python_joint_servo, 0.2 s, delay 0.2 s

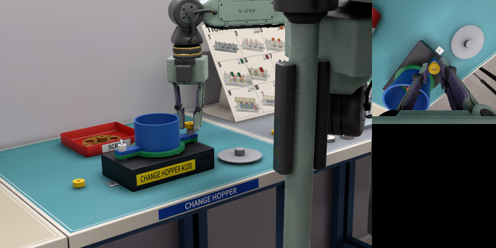R joints 42 109 -76 123 -67 91 115, 575 150 102, 0 0 -100, -54 -84 0, 24. Torso joints 605. Base. Camera -683 594 479, 91 -31 -28, -34 -94 -3
arm.servo_j([0.739, 1.900, -1.327, 2.142, -1.161, 1.591, 2.012])
arm.gripper.move(0.024)
torso.move(0.605)
base.move(0.000, 0.000, 0.000)

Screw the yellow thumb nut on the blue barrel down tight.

arm.servo_j([0.756, 1.967, -1.357, 2.145, -1.129, 1.525, 2.794])
arm.gripper.move(0.000)
